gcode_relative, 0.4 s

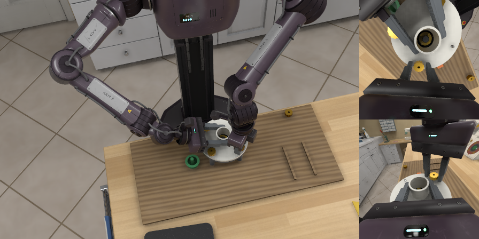R 468 1 112, 2 94 -34, 100 -2 0, 50. L 517 49 105, 0 0 -100, -79 62 0, 35. Base. Camera 1159 -160 1366, -53 2 -85, 17 98 -8

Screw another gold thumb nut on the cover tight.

T1 G91 G1 X0.0 Y0.0 Z0.0 A0.0 B0.0 C0.0 S39.5
T2 G91 G1 X0.0 Y0.0 Z0.0 A0.0 B0.0 C0.0 S33.1
